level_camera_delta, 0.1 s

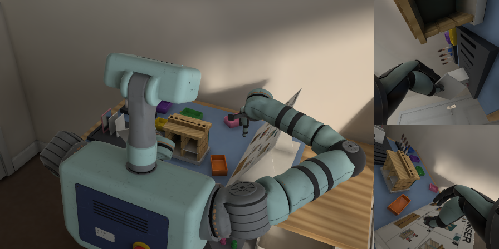R 204 758 1057, 0 100 9, -1 -9 100, 40, tips 13 13 105, 18 66 106, 3 66 105. L -175 884 1188, -81 41 41, -33 26 -91, 0, tips 12 -33 104, 18 -45 105, 4 -46 105. Base. Camera 1799, 1 58 82, 100 -2 0

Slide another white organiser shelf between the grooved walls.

R500500500500500500501t500500500i500500500m500500500 L511504487498519522501t501489496i499507497m500504498 B500500500
